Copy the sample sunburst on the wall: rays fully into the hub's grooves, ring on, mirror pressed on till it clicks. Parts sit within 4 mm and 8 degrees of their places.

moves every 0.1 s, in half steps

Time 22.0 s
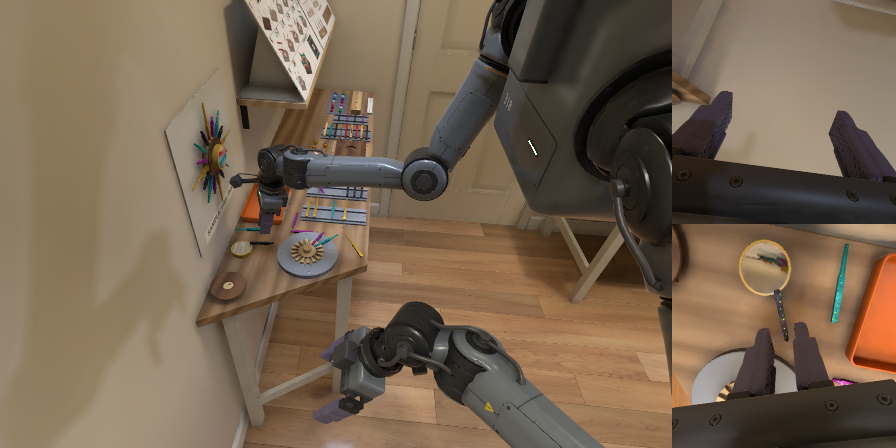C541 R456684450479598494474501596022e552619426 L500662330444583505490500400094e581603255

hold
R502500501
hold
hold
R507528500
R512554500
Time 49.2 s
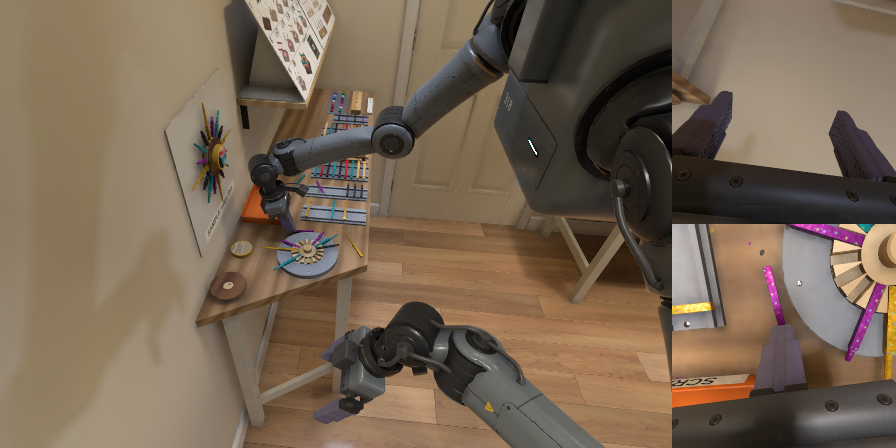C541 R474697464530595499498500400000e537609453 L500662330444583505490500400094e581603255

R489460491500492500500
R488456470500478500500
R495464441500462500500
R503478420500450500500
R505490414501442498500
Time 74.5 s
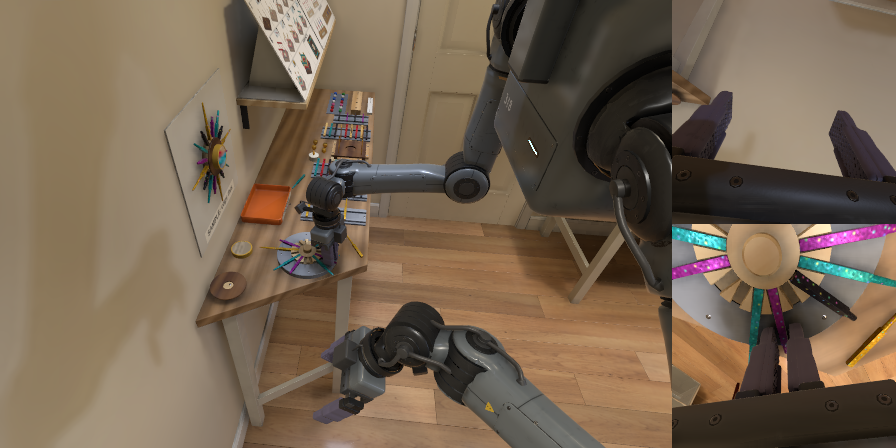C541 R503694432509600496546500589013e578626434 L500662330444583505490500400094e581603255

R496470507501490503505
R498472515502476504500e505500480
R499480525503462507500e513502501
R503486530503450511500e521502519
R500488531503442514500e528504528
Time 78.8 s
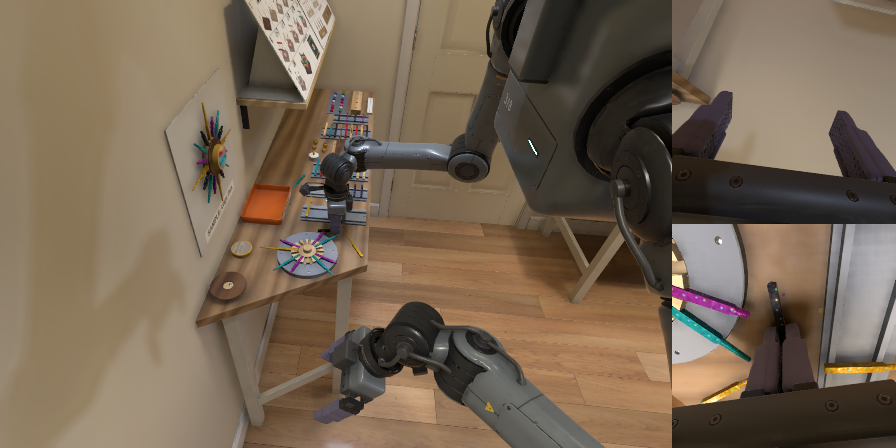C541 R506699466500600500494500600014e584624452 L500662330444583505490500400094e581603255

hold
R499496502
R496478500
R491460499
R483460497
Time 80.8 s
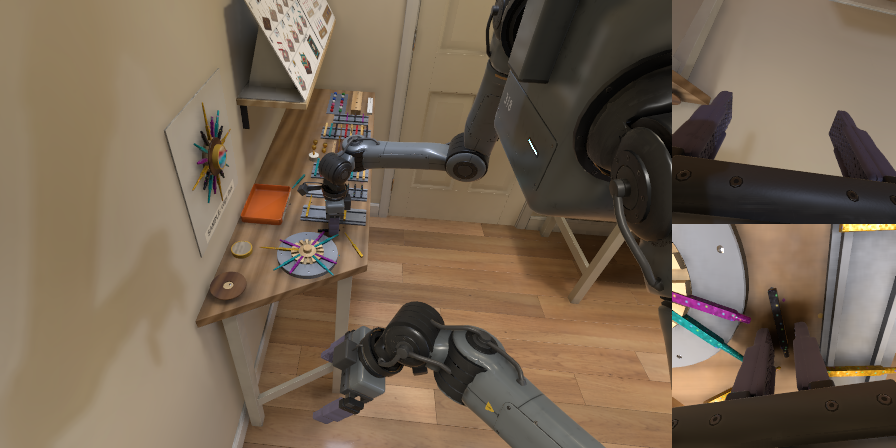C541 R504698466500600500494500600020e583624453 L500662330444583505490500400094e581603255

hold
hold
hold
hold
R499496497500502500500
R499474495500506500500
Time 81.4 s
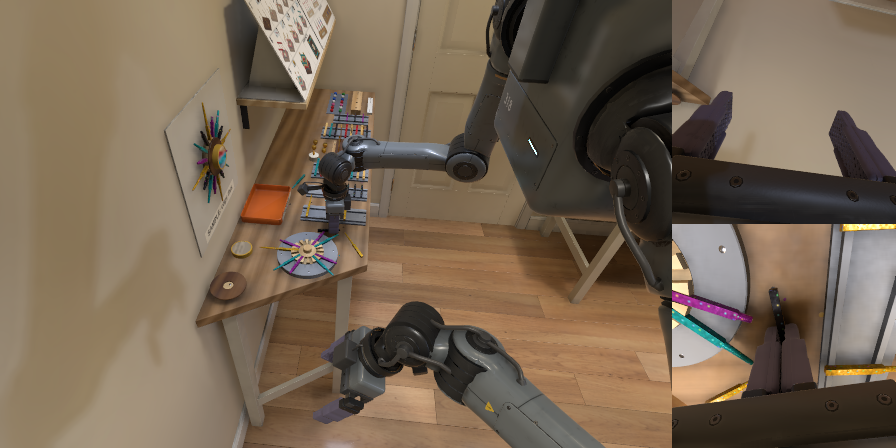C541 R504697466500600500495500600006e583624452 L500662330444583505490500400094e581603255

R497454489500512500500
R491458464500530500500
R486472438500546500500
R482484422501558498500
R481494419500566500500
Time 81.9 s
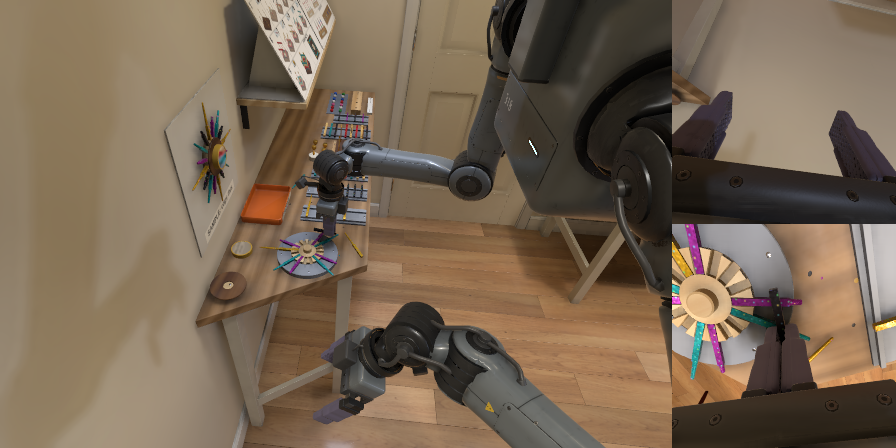C541 R501689451500600500535500594006e582626437 L500662330444583505490500400094e581603255

R480498420502570501500
R482498422500572500500
R480498420499572502500
R479498418499568502500
R481498419500562500500
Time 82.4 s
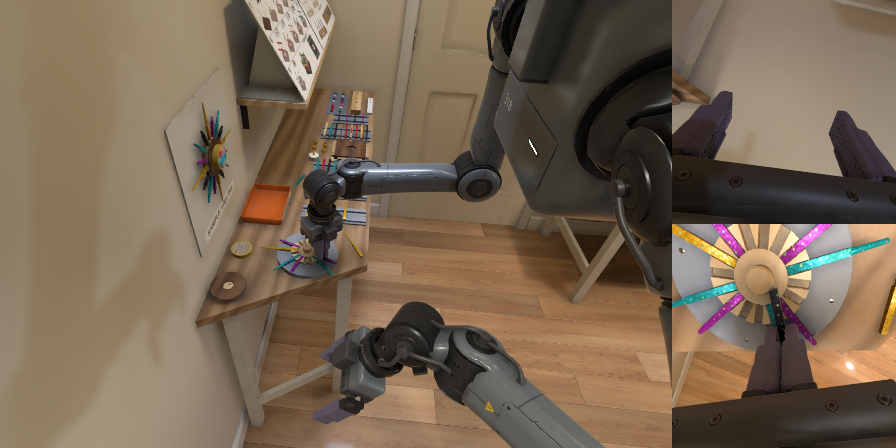C541 R496688429500600500586500552006e584626436 L500662330444583505490500400094e581603255

R481500423500554500500
R486512445500538500500
R492524470500522500500
R495520492
R495510504499502502500
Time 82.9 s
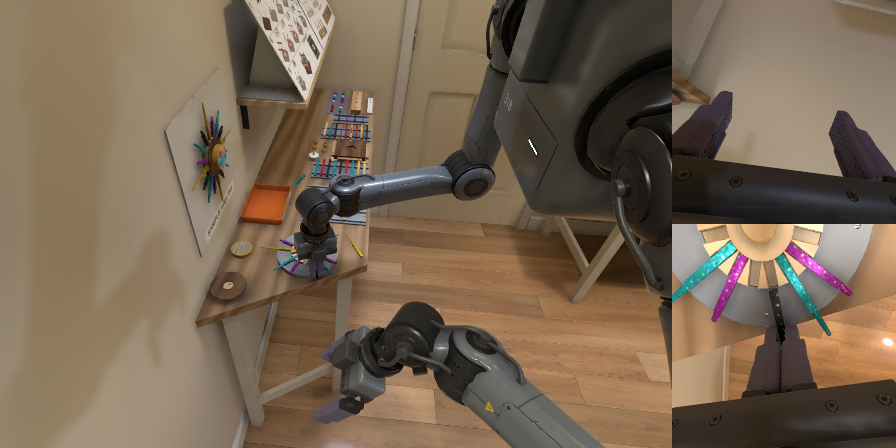C541 R493692419500600500596500528006e580626437 L500662330444583505490500400094e581603255

R499504506
hold
hold
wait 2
R498502503
R497504510
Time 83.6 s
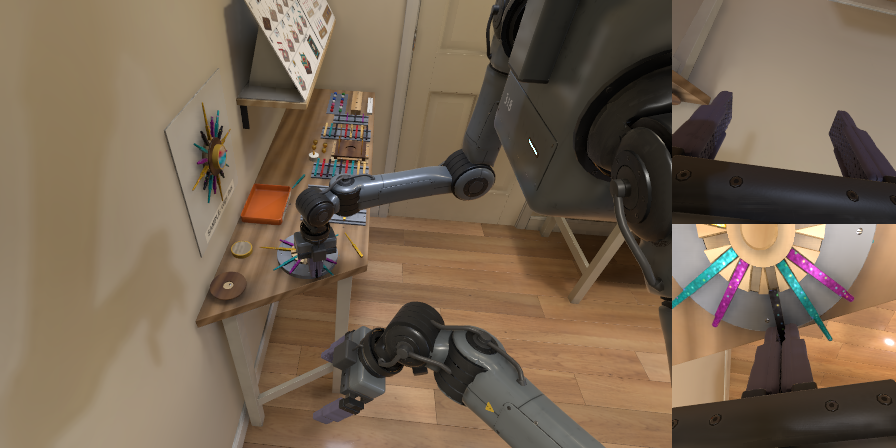C541 R493693420500600500596500528006e580626437 L500662330444583505490500400094e581603255

R495506513
R496508514
R496508514
R496508511500500500510
R498506508500500500507
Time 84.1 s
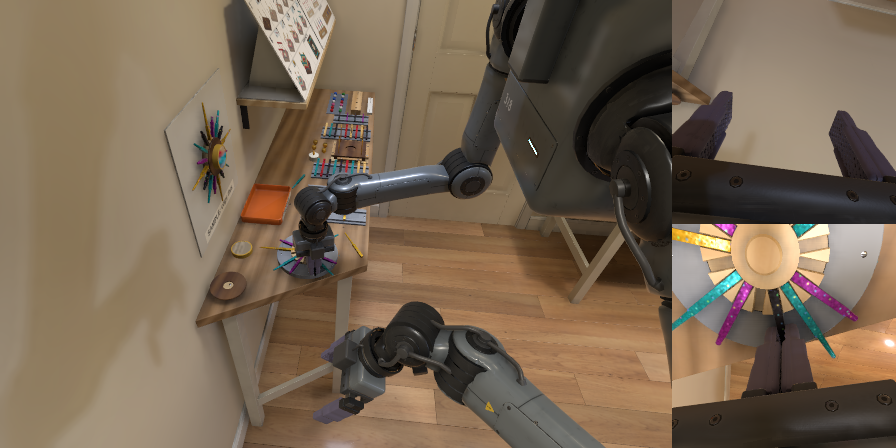C541 R491695423500600500596500528006e578626438 L500662330444583505490500400094e581603255

hold
hold
R500496500
R502476504500506500500
R506458513500516500500
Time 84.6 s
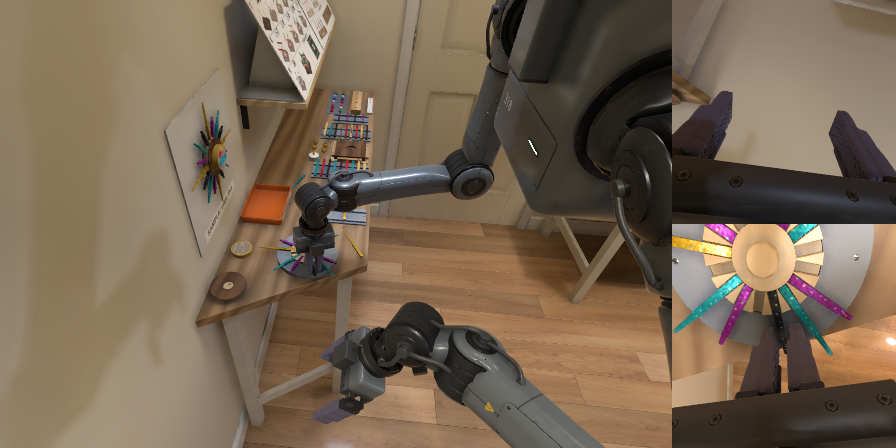C541 R492691424499600500597501525013e579626438 L500662330444583505490500400094e581603255

R516466535500534500500
R525486559501550498500
R530496571501564498503
R530496571500572500500
R528498566500574500500
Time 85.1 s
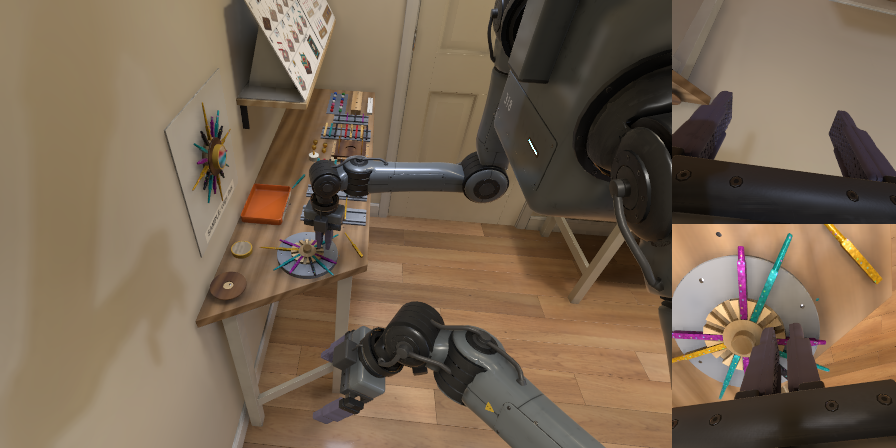C541 R498688440500600500597500476013e588626435 L500662330444583505490500400094e581603255

R526500562500572500500
R524498561500574500500
R525498557502574501500
R524500554503572499500
R523498555501572498500
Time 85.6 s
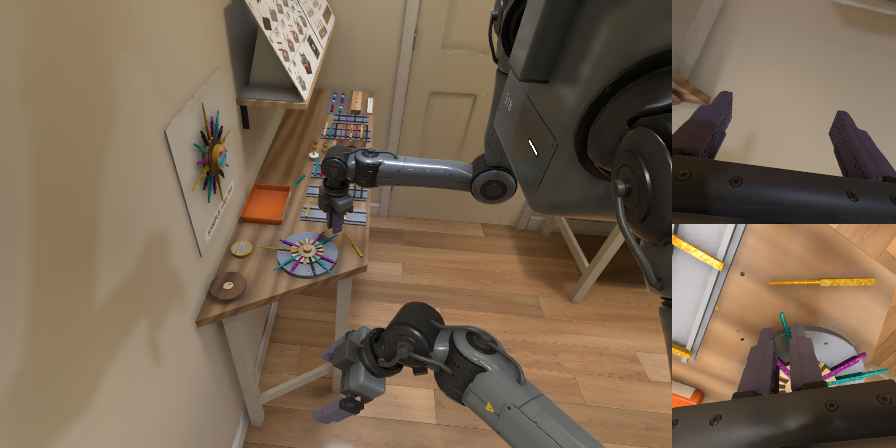C541 R506687458500600500552500414016e593626434 L500662330444583505490500400094e581603255

R522498553500574500500
R523500551500574500500
R523500551500572500500
R519498553500572500500
R521498554501574498500
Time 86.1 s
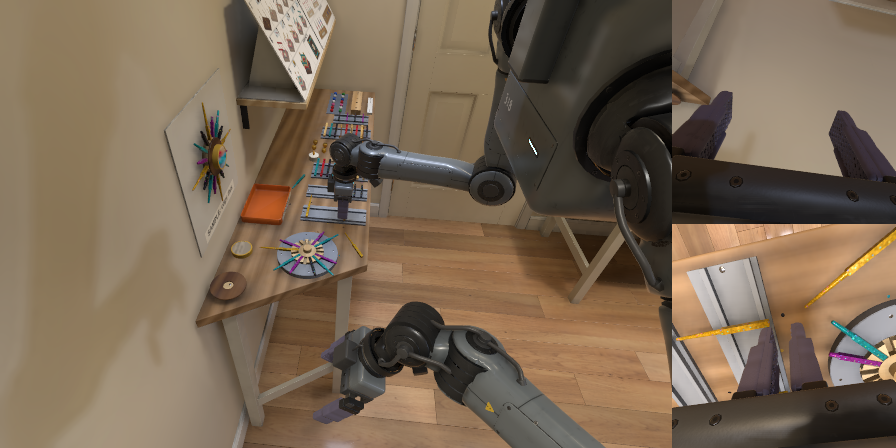C541 R512687472500600499482499402016e592626432 L500662330444583505490500400094e581603255

R522498553501574498500
R524498554500572500500
R524498554500572500500
R523498555501574498500
R524498561501574498500
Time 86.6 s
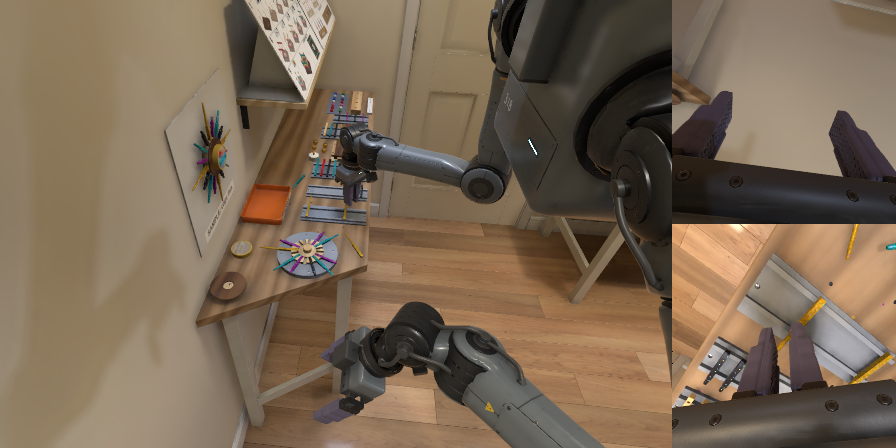C541 R518687488500600499422500438016e589626434 L500662330444583505490500400094e581603255

R527498565502572501500
R528498566502572501500
R531500570501570498500
R530498571501562498500e470498538
R526496562500548500500e473498533
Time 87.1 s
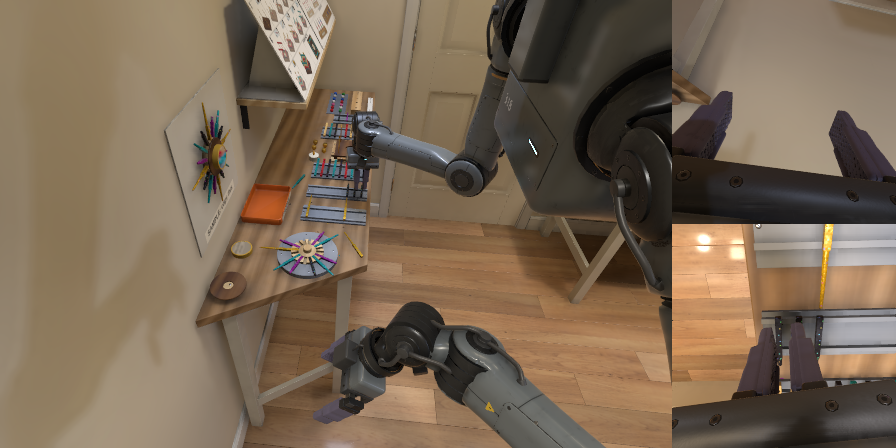C541 R526686507500600500400500498016e582626440 L500662330444583505490500400094e581603255

R519498546500534500500
R512500526501518498500
hold
R500500500500500500500
hold
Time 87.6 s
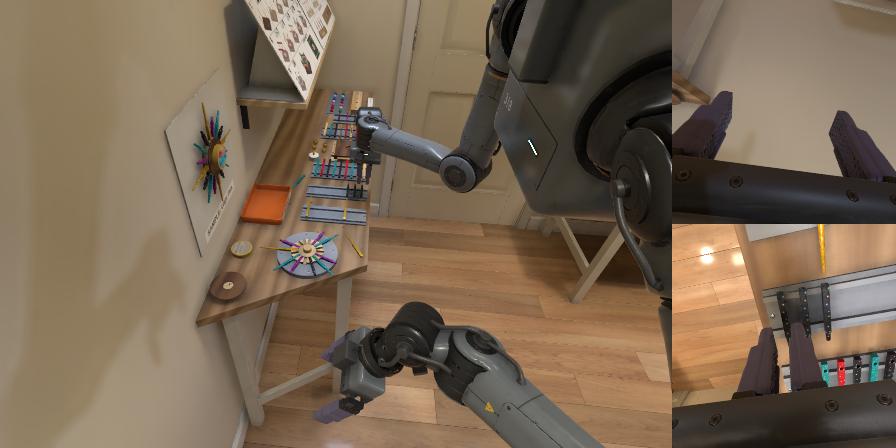C541 R528686511500600500400500510016e580626444 L500662330444583505490500400094e581603255

hold
R498500499
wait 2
R502518513500500500497
R502536520
R499536513
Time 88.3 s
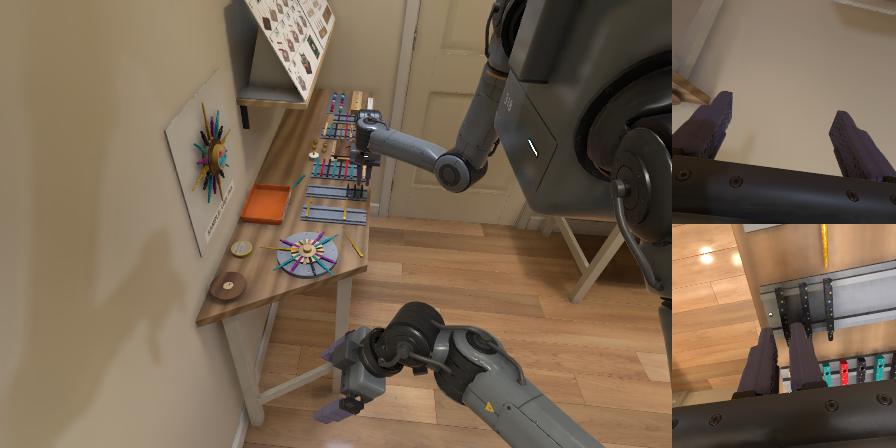C541 R528690514500600499400500510016e576625443 L500662330444583505490500400094e581603255

R501530505
R502522501
R500514500500500500487
R499506502
hold
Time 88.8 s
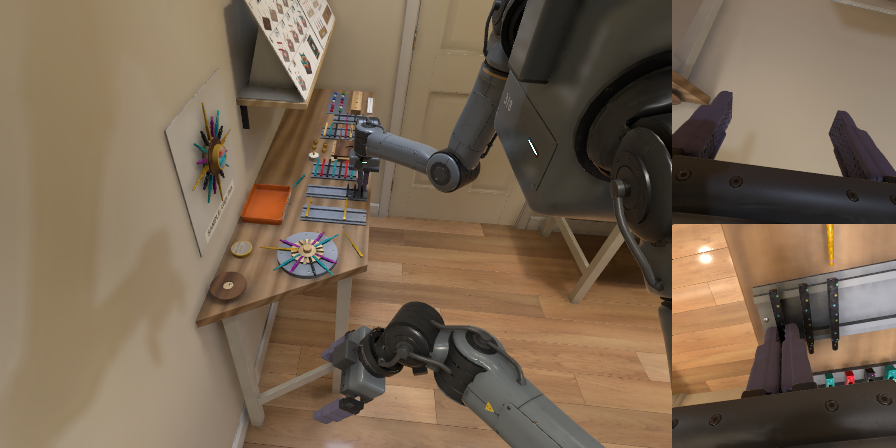C541 R528695515500600499400500510006e572625442 L500662330444583505490500400094e581603255

hold
R501500498
R499486490501504498500
R494472475500508500500
R485478447500520500500
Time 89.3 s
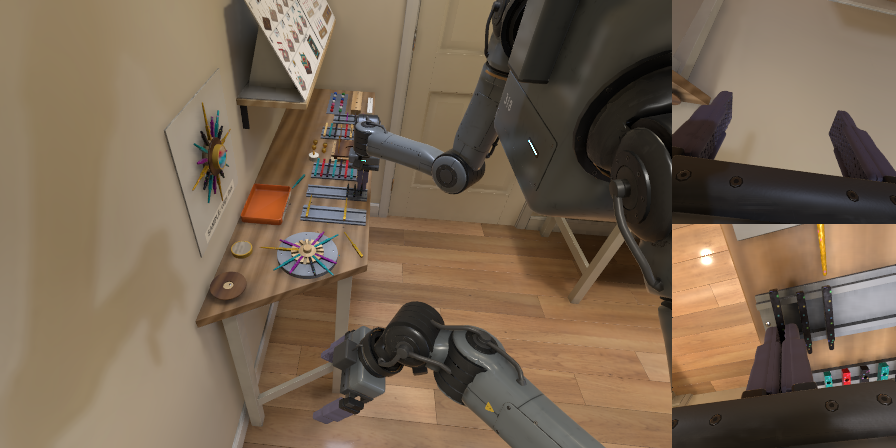C541 R527691511500600500401500515006e575625442 L500662330444583505490500400094e581603255

R476492418500534500500
R472500406500542500500
R472500406500550500500
R472500406498554499500
R472500406497556501500e519500483
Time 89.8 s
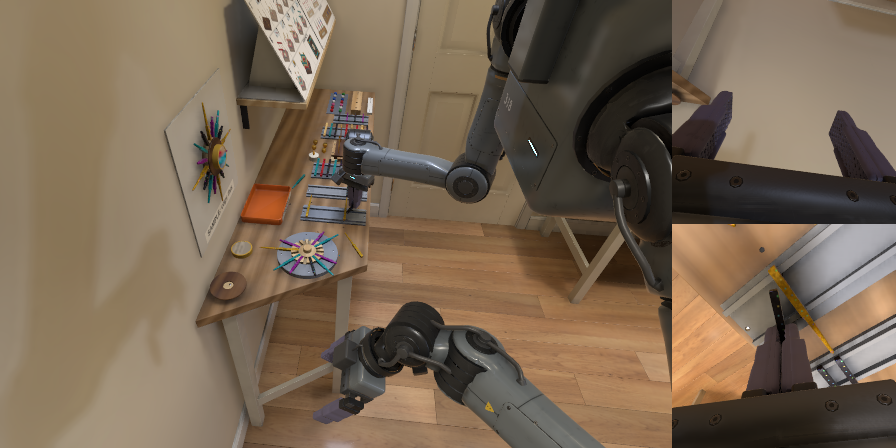C541 R520691485500600500418500557006e580626435 L500662330444583505490500400094e581603255

R472500406499558502500e526498483
R475500406500558500500e521500489
R472498406500556500500e513500494
R471498408497552501500e511500497
R476500416497544501500e507500500
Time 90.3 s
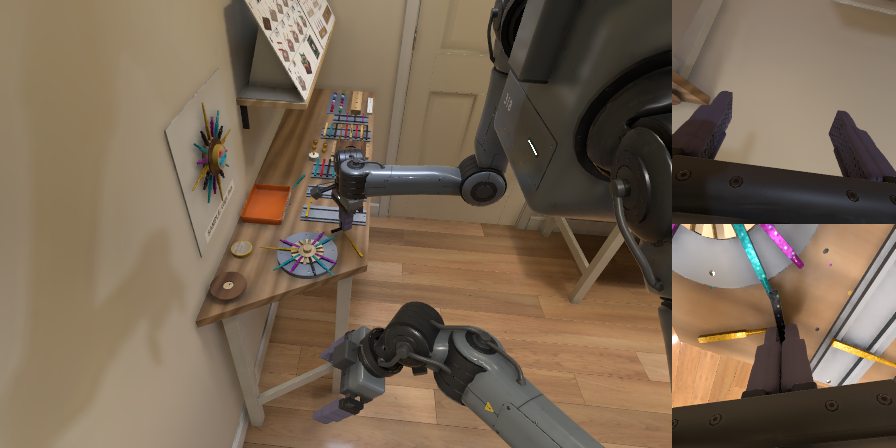C541 R512691459500600500457500590006e586626432 L500662330444583505490500400094e581603255

R478500424500534500500e501500498
R482502440500522500500e499498490
R487508460500512500500e497498482
R489510479500506500500e495500481
R489506491499502502500e495500485
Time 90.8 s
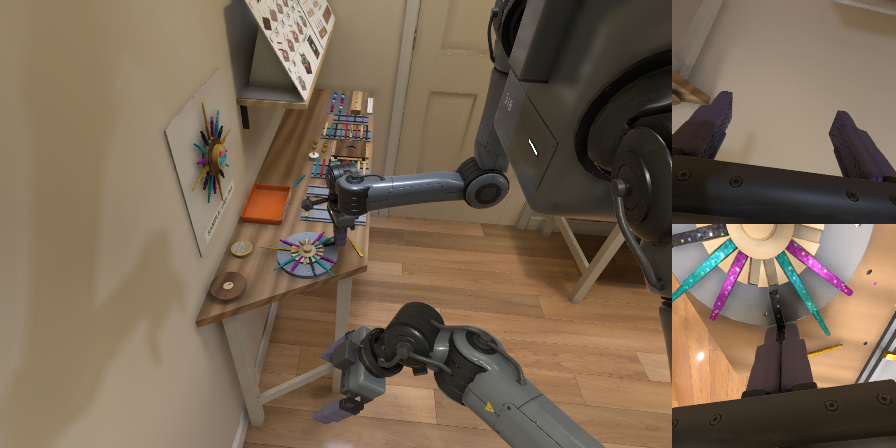C541 R508692447500600500472500596006e585626430 L500662330444583505490500400094e581603255

R492502498e498500492
hold
hold
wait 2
R494502499
R489506498
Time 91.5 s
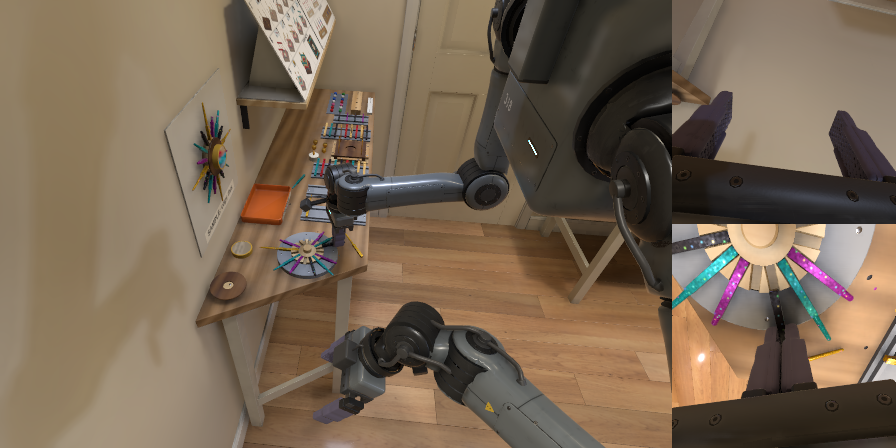C541 R507693446500600500472500596006e584626428 L500662330444583505490500400094e581603255

R486506496
R487508495
R487508495
R488508497500500500510
R492506498500500500507
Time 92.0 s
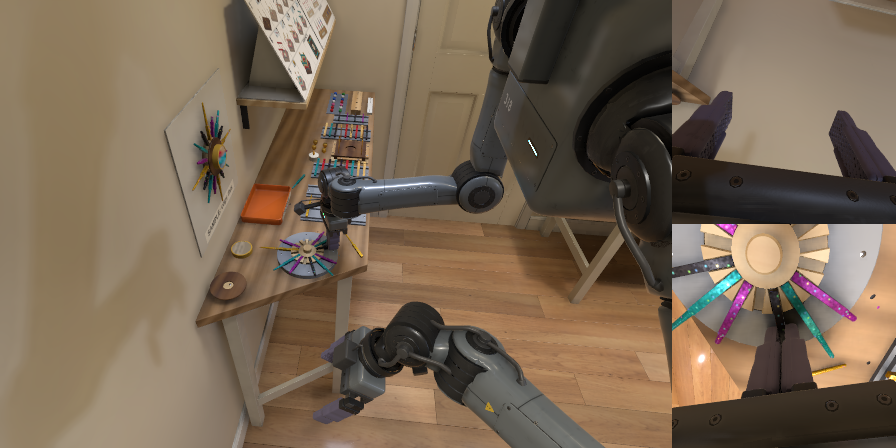C541 R504695445500600500472500596006e580625425 L500662330444583505490500400094e581603255

R498502499
hold
hold
hold
R501496503
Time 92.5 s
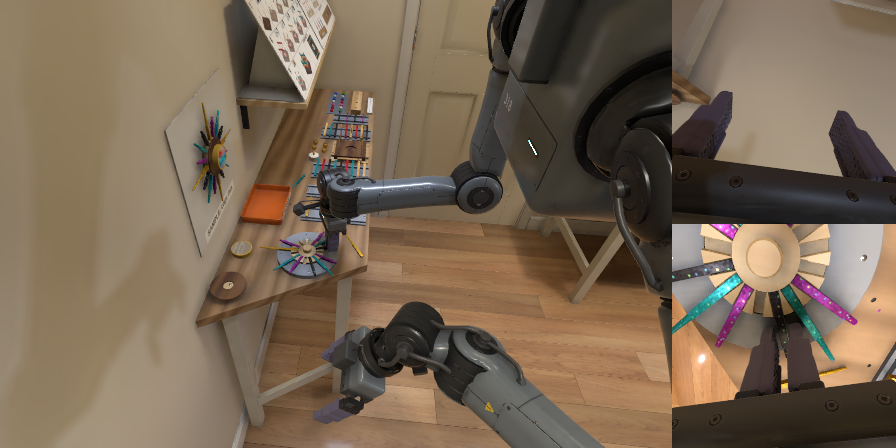C541 R503695445500600500472500596013e580625424 L500662330444583505490500400094e581603255

R501474510500496500500
R505456524501488498500e521506587
R512466558499474497500e524502577
R520484591499460495500e518500541
R520494603497448493500e509498524
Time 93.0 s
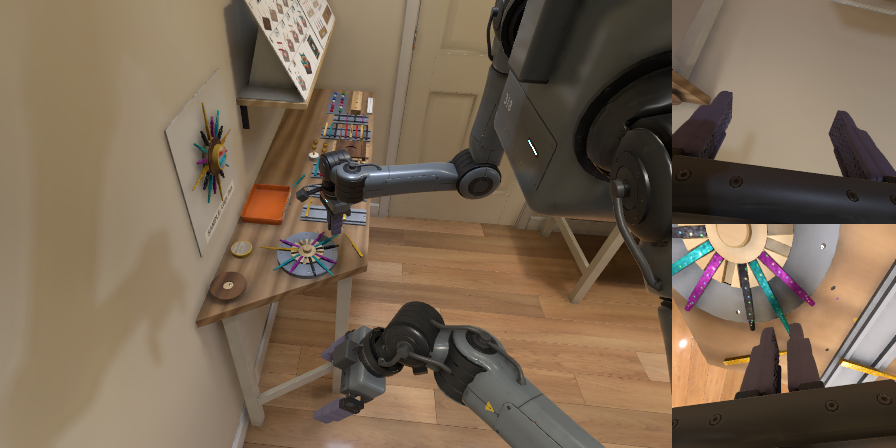C541 R505688457502600500454501589013e584626439 L500662330444583505490500400094e581603255

R522496608500440493500
R522496608500436493500
R522496608501434494500
R522496608503434495500
R520496607503438495500
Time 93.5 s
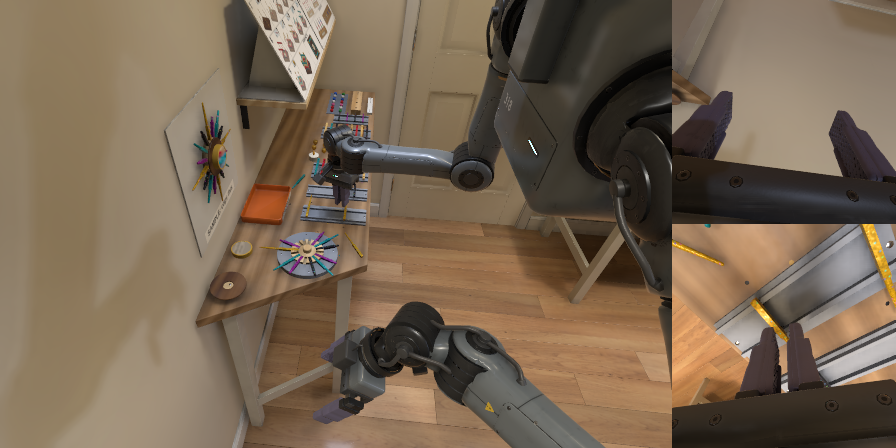C541 R511687488508600503411505546013e584625446 L500662330444583505490500400094e581603255

R517496604503446495500
R516496594503456495500
R513498575504470498500
R509498555503482499500
R506500529
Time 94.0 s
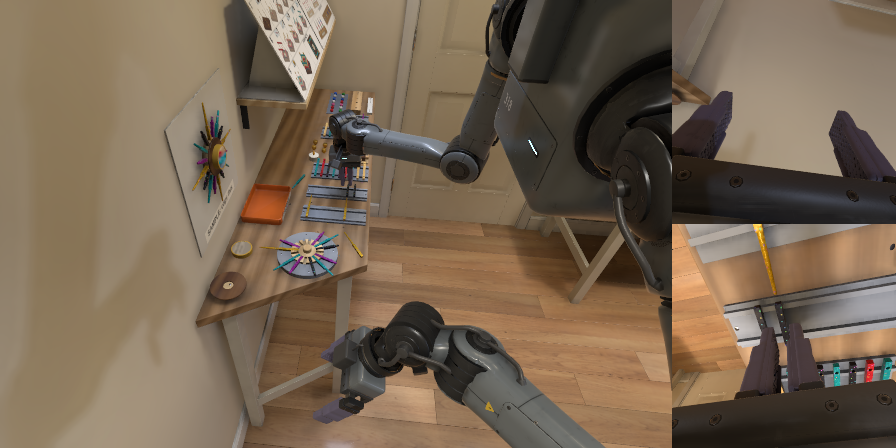C541 R515686511509599509401508511013e580624452 L500662330444583505490500400094e581603255

R502500508500498500500
hold
hold
hold
hold
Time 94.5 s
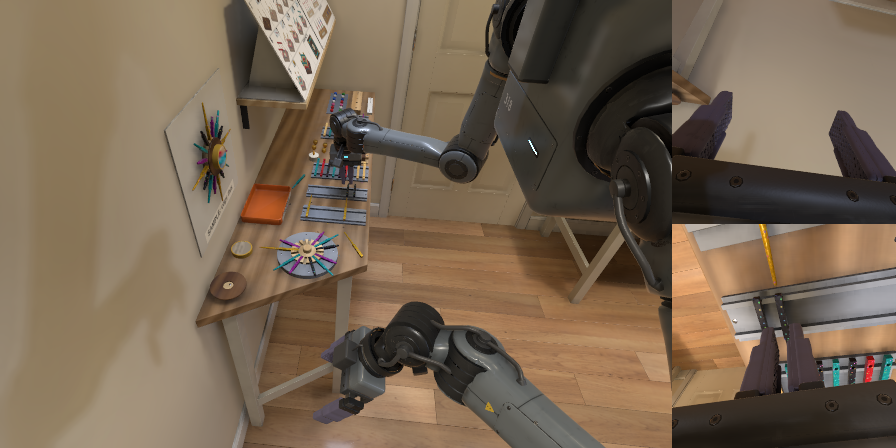C541 R515686512509599509401508510013e580624452 L500662330444583505490500400094e581603255

R502516513
R505532524
R505534519
R505530508
R503522502
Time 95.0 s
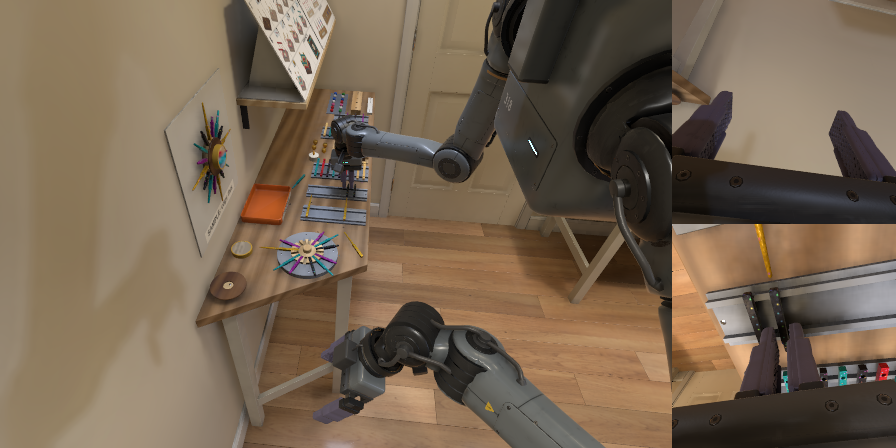C541 R517694515509599509401508510013e577624452 L500662330444583505490500400094e581603255

R502514501
hold
R500502500
R500500500500500500487
hold
R500500500
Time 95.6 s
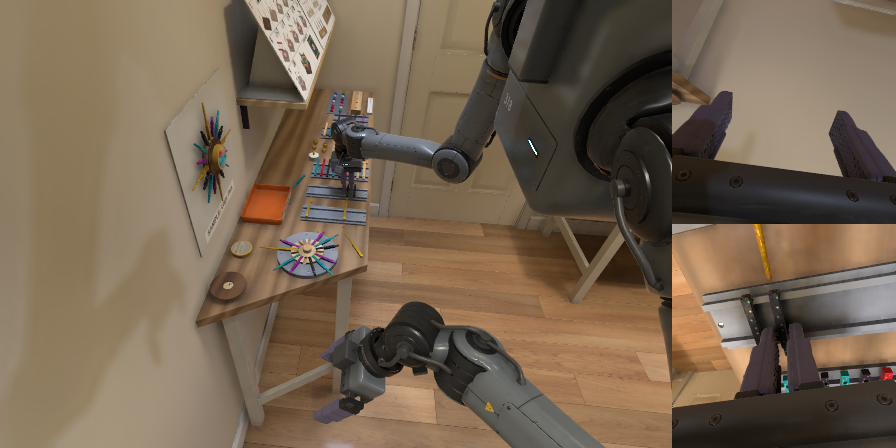C541 R517695516509599509401508510007e576624451 L500662330444583505490500400094e581603255

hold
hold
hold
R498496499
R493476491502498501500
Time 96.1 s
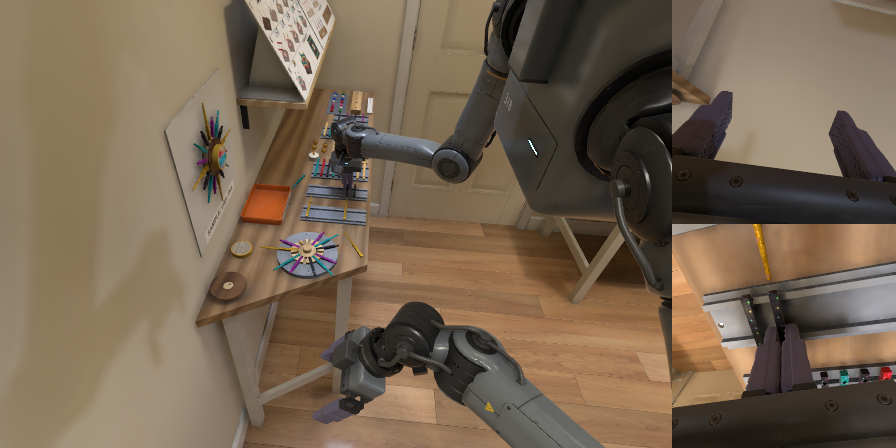C541 R516694515509599509401508510006e576624451 L500662330444583505490500400094e581603255

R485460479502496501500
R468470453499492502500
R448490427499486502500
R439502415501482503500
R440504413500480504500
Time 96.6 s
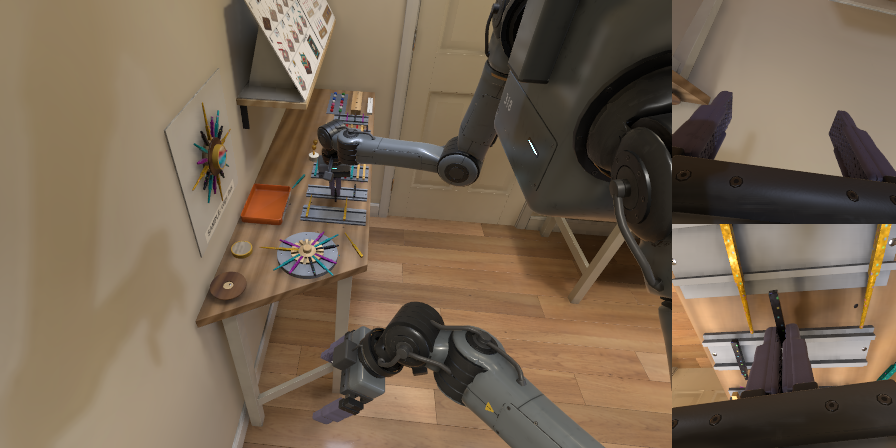C541 R504689498506599511400506498007e578625449 L500662330444583505490500400094e581603255

R440502413499480506500
R439502415499478506500
R439502415498478503500
R439502415498480503500
R441502419500482504500
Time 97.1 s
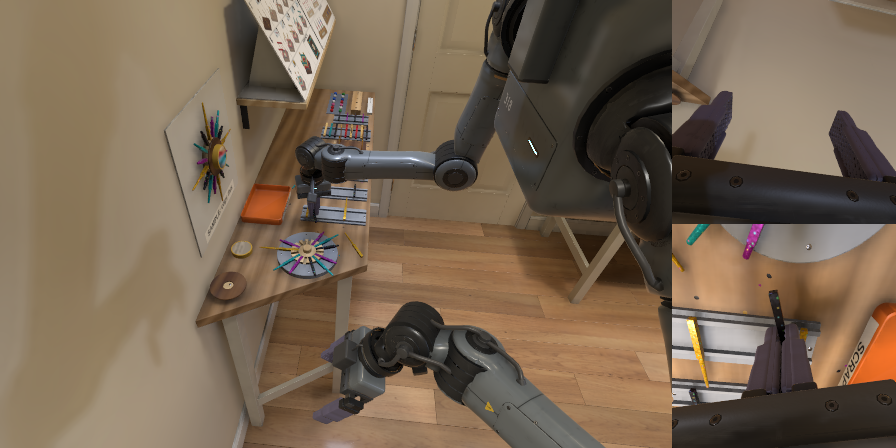C541 R488690474500599510402502478006e574625444 L500662330444583505490500400094e581603255

R449502425500486504500
R461506444499492502500
R474510461499496502500
R488510477499498502500
R499508486
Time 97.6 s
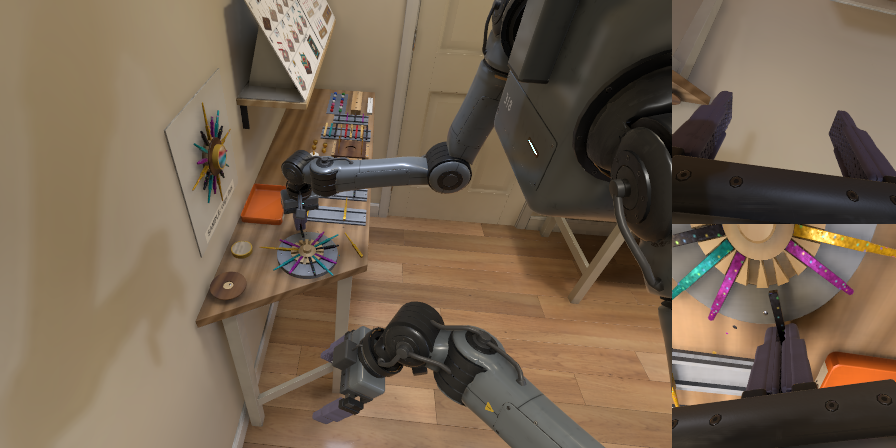C541 R480692462497599510404500472006e568624441 L500662330444583505490500400094e581603255

R502504492
hold
hold
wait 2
R502502497
R503504490
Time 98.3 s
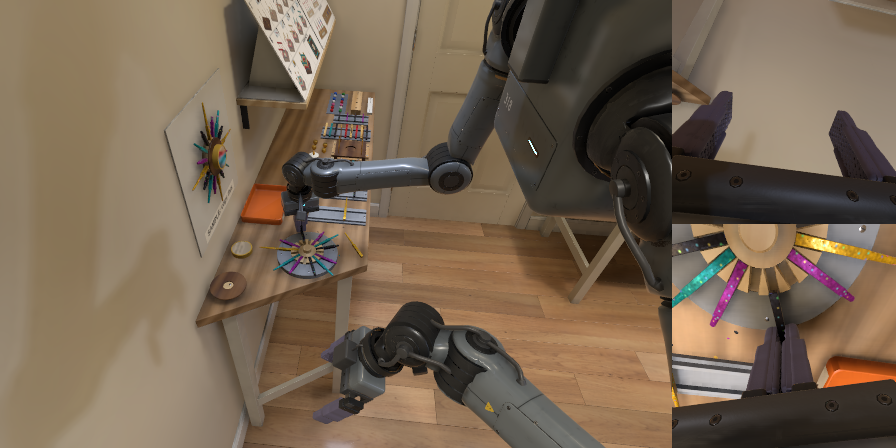C541 R481692461497599510404500472006e569624441 L500662330444583505490500400094e581603255

R504508486
R504510486
R504508486
R503508488500500500510
R502506492500500500507
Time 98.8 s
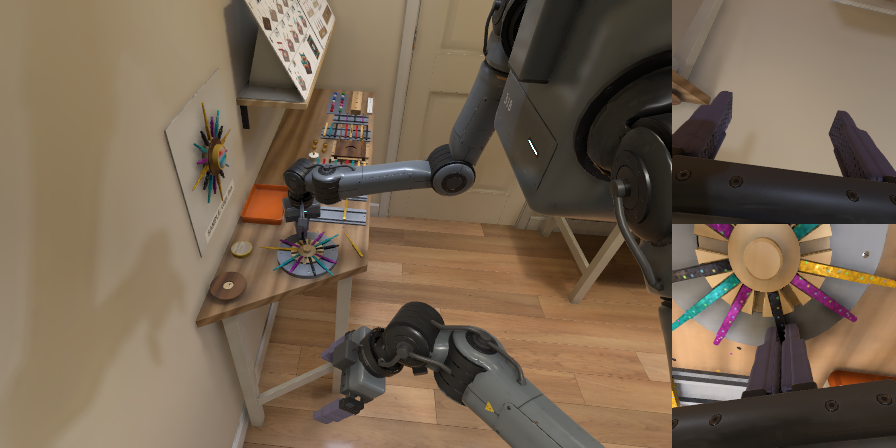C541 R482695457497599510404500472006e570625439 L500662330444583505490500400094e581603255

hold
hold
R499496502
R501480510498502499500
R504466525498508499509
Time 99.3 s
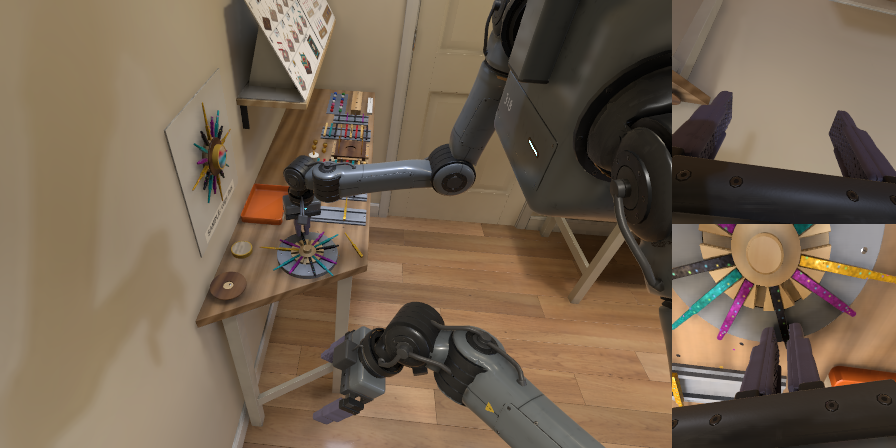C541 R482692459498600509404500474013e570625440 L500662330444583505490500400094e581603255

R507470558496522500500
R511480588491534499500
R510484597489538498500
R510486589489536498500
R507490570493528500500
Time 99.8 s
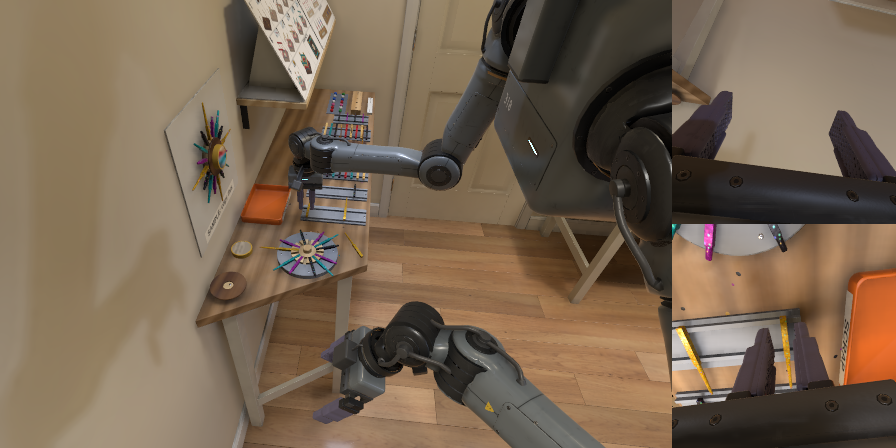C541 R484687481500600501400500504022e565623443 L500662330444583505490500400094e581603255

R506494552497516501500
R504496528498508499500
hold
hold
hold
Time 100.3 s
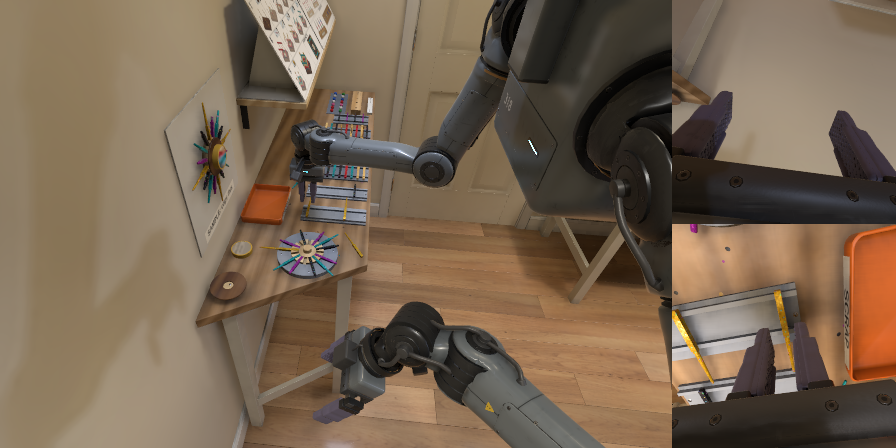C541 R485686486500600499401500510022e562623445 L500662330444583505490500400094e581603255

hold
hold
R501518510
R503536518500498500500
R502536513
R500530504
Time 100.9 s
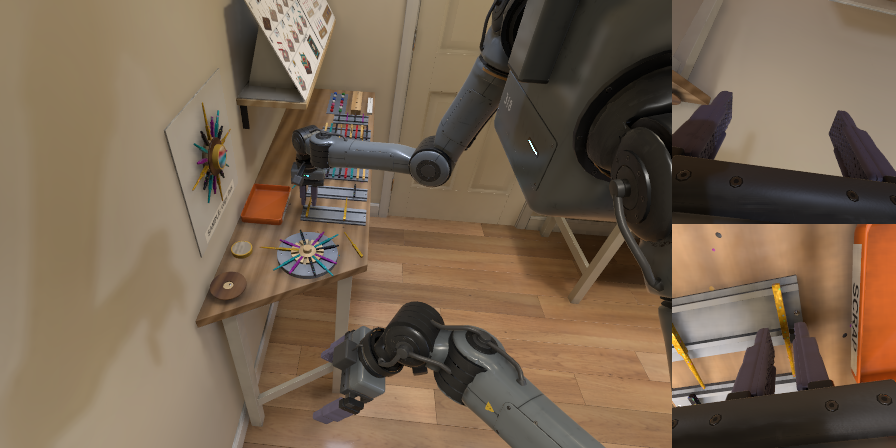C541 R485692489500600499400500509022e560622444 L500662330444583505490500400094e581603255

R500522500
R500514500
hold
hold
R500500500500500500478
hold
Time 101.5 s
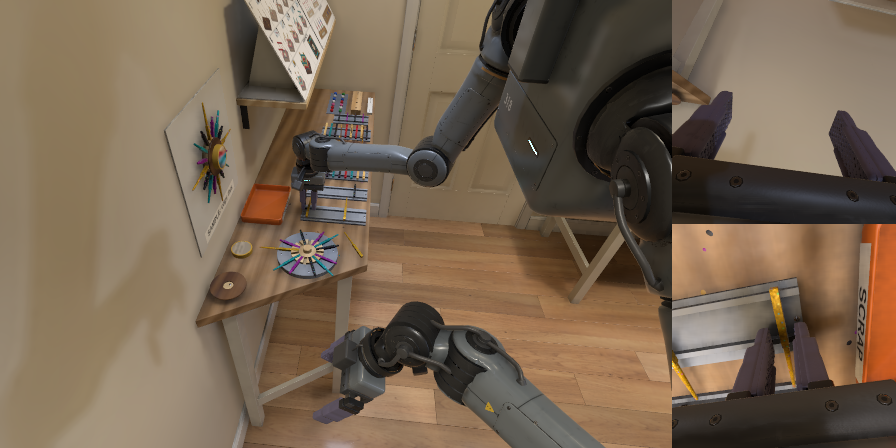C541 R485695489500600499400500509022e559622443 L500662330444583505490500400094e581603255

hold
hold
hold
hold
hold
hold
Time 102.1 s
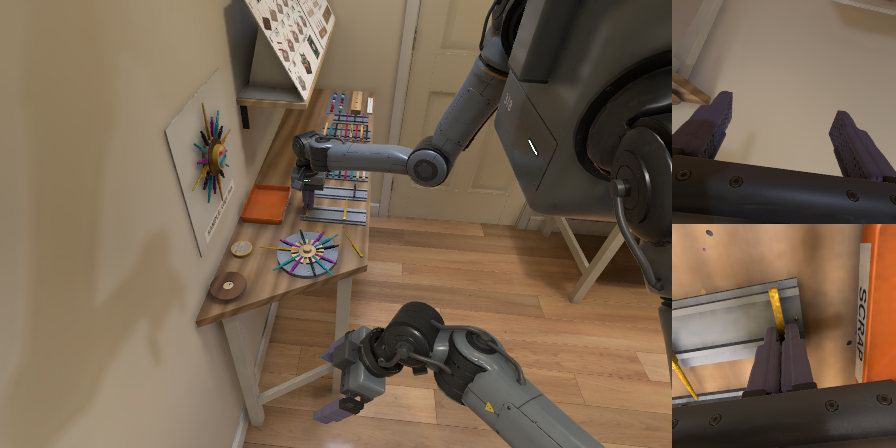C541 R485695489500600499400500509006e559622443 L500662330444583505490500400094e581603255

R501496498
R501484491
R504472477
R508478447500502500500
R512492421
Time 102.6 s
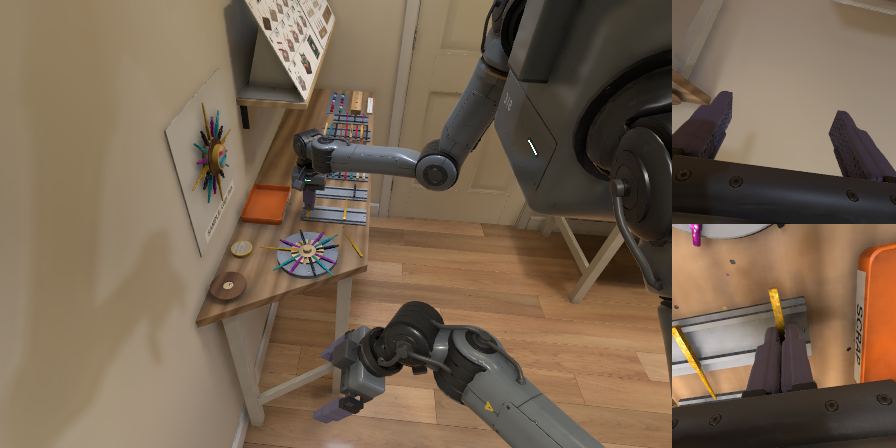C541 R486691481500600500401500510006e563623442 L500662330444583505490500400094e581603255

R512500414500502500500
R511500423
R508502440
R507508457
R502510473
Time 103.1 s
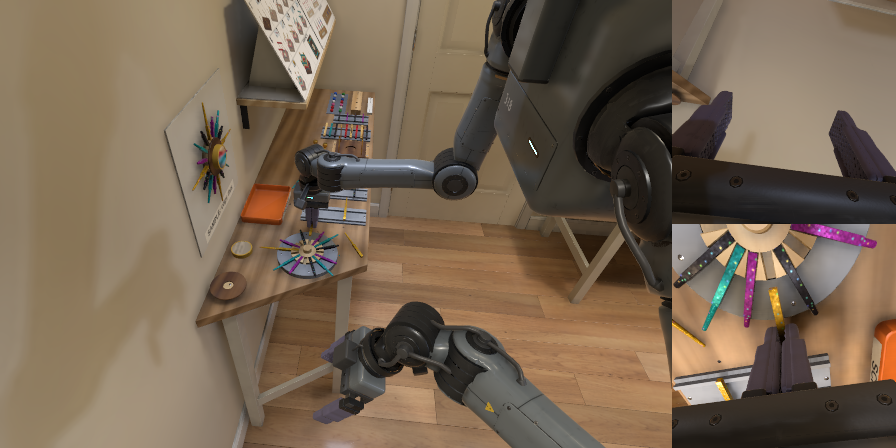C541 R489692464500600500401500511006e571625436 L500662330444583505490500400094e581603255

R499508486
R500504493
hold
hold
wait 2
R500502496
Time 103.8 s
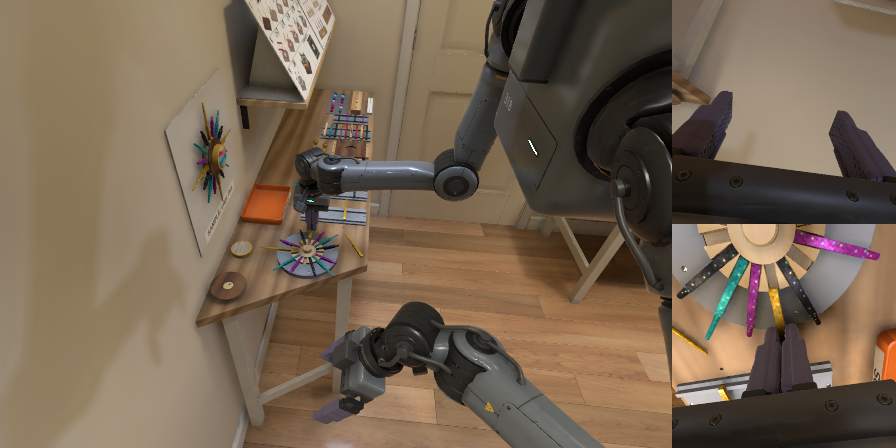C541 R489692462500600500401500511006e571625435 L500662330444583505490500400094e581603255

R499504490
R498508487
R498508485
R498508485
R498508487500500500510
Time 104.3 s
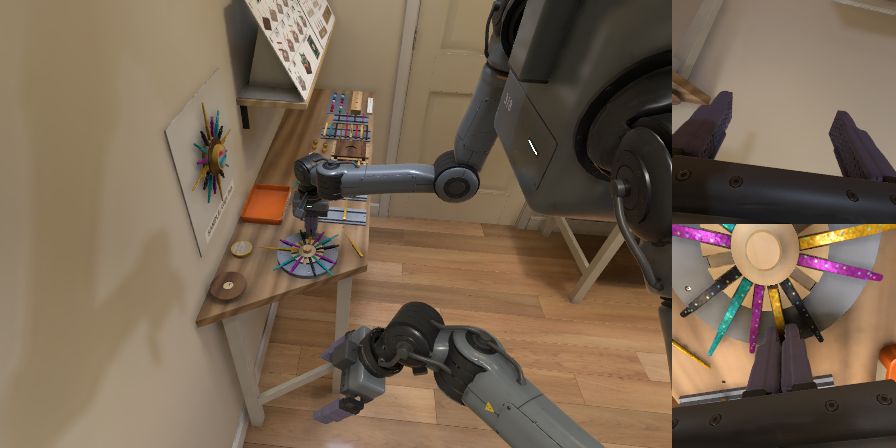C541 R489695458500600500401500511006e571625434 L500662330444583505490500400094e581603255

R499504495500500500507
hold
hold
hold
hold
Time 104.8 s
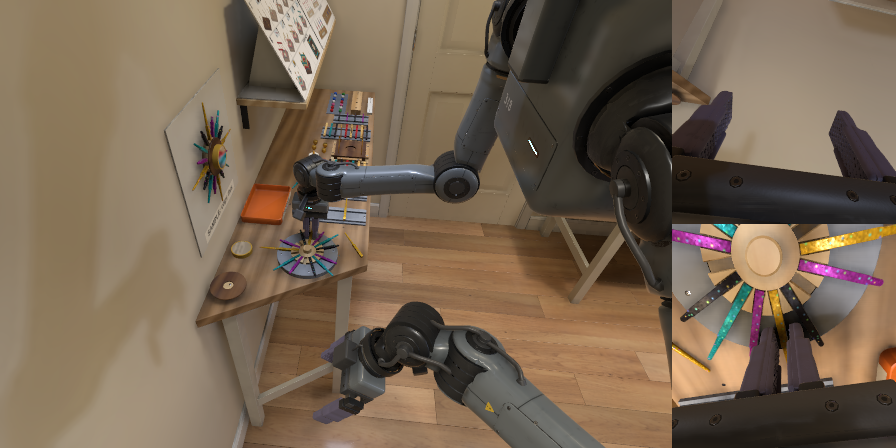C541 R488695458500600500401500511013e571625433 L500662330444583505490500400094e581603255

R502498501
R508484498500498500500
R517470494500494500509
R543476486500482500500
R568490475500468500500
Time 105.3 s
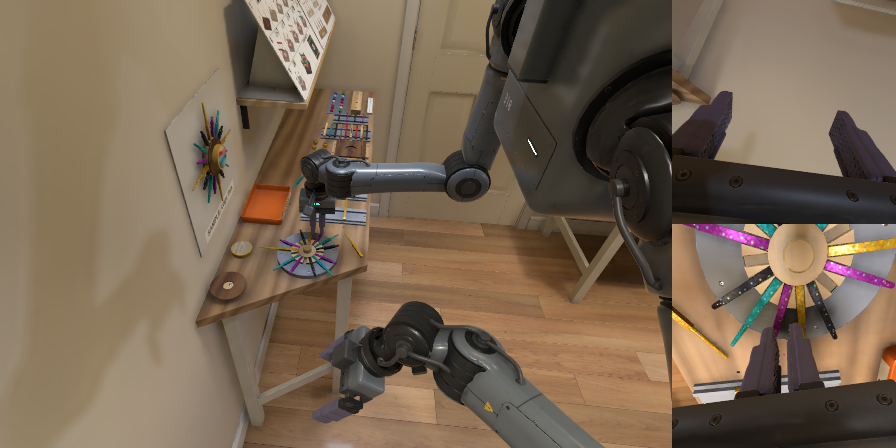C541 R495690456500600500400500500013e578626435 L499662330444583505490500400094e581603255

R585498471501456498500
R585500471500452500500
R576498473500456500500
R568498475498464499500
R554498483498474499500
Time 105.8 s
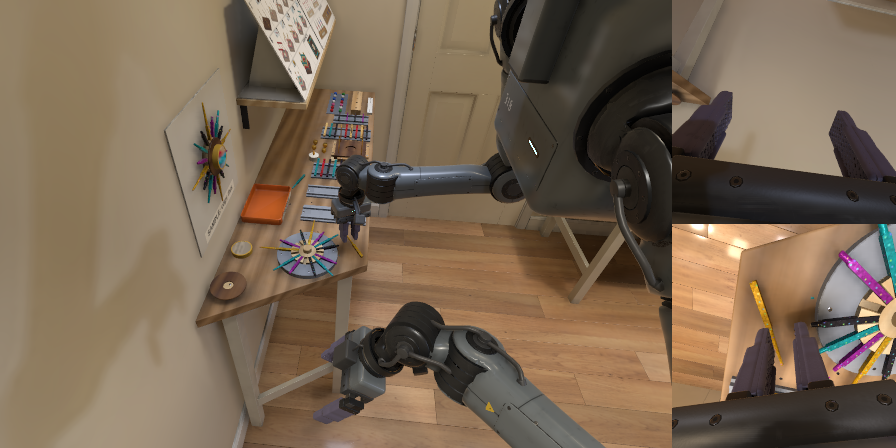C541 R517689449500600500408500462022e602624434 L500662330444583505490500400094e581603255

R540498487500484500500
R521500492500492500500
hold
hold
R500500500
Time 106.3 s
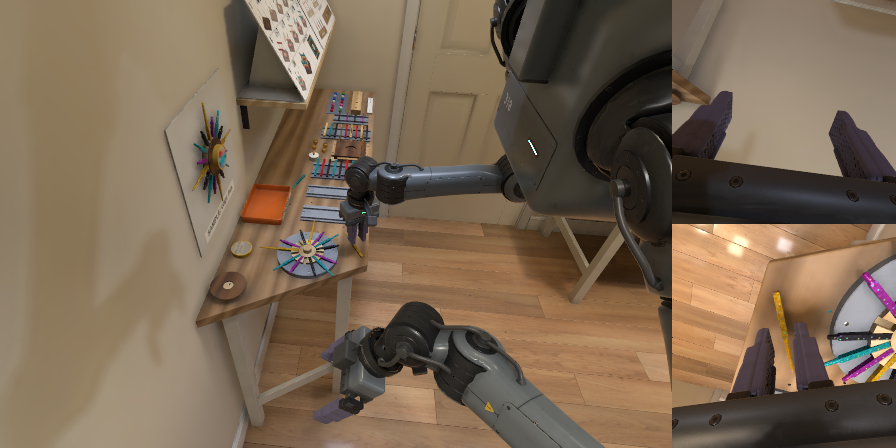C541 R520689447500600500410500457022e607623432 L500662330444583505490500400094e581603255

hold
hold
hold
R497518510
R494536518
R495536513
